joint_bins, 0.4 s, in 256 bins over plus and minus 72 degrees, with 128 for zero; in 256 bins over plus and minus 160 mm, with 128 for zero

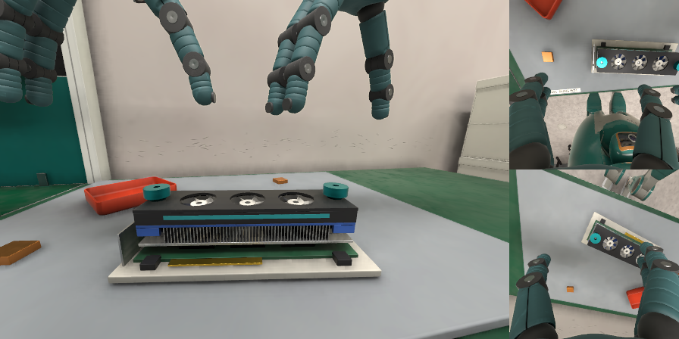R joints 133 65 -77 123 -65 89 149, 379 -94 170, 1 0 -100, -49 87 0, 126, tips 0 -75 146, 12 74 147, -12 74 147. L joints 122 65 -60 128 -65 98 4, 354 113 178, 0 0 -100, 0 -100 0, 126, tips 0 75 145, 12 -74 147, -12 -74 147. Torso joints 383. Base. Camera 188 -2 141, 98 -2 -20, -2 -100 0

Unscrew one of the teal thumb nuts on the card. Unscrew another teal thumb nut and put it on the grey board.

127 128 128 129 127 127 128 210 128 140 128 128 115 128 128 115 128 124 126 131 128 125 130 105 209 128 116 128 128 141 128 128 141 128 128 128 128 128
